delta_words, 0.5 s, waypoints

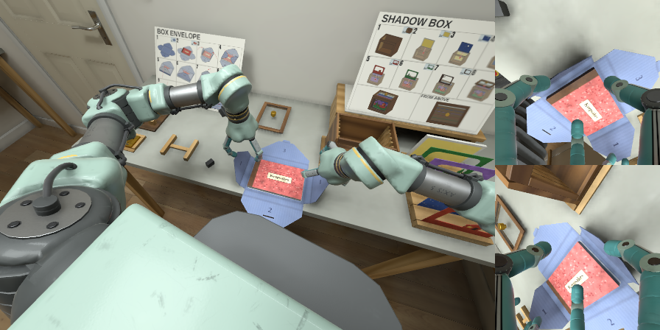R 222 477 341, -1 83 55, -19 54 -82, 74, tips 0 -44 146, 40 22 146, -39 22 147. L 1 483 416, 16 99 4, 33 -10 94, 74, tips 0 45 147, 40 -23 147, -39 -22 146. Base. Head 29 53. Camera 581, 0 80 59, 100 0 0

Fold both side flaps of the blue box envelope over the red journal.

R left 28 down 9 away 11 tipnear 1 cw 4 tipright 14t500500500i499501500m500500500 L right 27 down 11 near 10 cw 4 tipleft 13 close 1t500500500i499500500m500500500 B500500500
